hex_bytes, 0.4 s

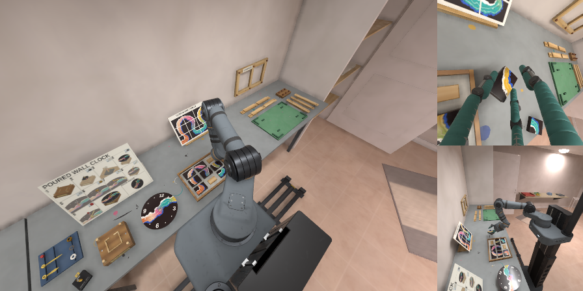R 36 850 695, 11 65 75, 9 -76 65, 60. Base. Head -41 52. Camera 951, 0 78 62, 100 0 0

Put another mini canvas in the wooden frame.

9646C26AB7FB518A638DC800800800800800
